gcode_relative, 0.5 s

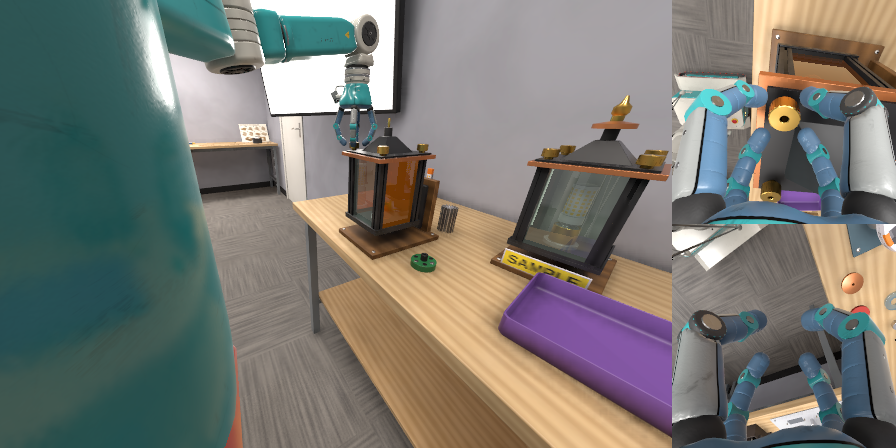R 275 -327 1094, 0 -1 -100, 24 -97 1, 41, tips 0 -27 123, 27 0 123, 0 27 123, -27 0 123. L 504 574 1032, -1 1 -100, 68 74 0, 38, tips 0 26 123, 26 0 123, 0 -26 123, -26 0 123. Base. Head 57 24. Camera 127 78 1074, 49 77 -41, 84 -54 0

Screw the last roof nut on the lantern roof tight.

T1 G91 G1 X0.0 Y0.0 Z0.0 A0.0 B0.0 C0.0 S40.8
T2 G91 G1 X-0.1 Y0.0 Z-2.8 A0.0 B-0.7 C54.4 S22.9
T2 M100 (thumb) 0.0 -6.8 0.1
T2 M100 (index) -10.9 0.0 0.5
T2 M100 (middle) 0.0 10.5 0.4
T2 M100 (ring) 8.3 0.0 -0.3
